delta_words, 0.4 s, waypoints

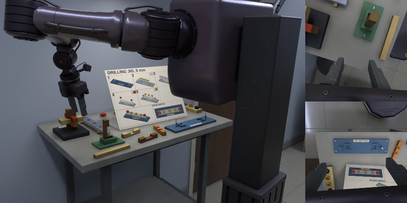R 254 157 1298, 0 100 0, -73 0 -69, 110. L -271 313 1006, 14 97 18, 79 0 -62, 45. Base. Camera 1322, 1 26 97, 100 -2 0

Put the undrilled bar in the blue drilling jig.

R right 1 away 1 L right 106 down 105 near 36 tipnear 10 cw 11 tipleft 9 close 9 B500500500
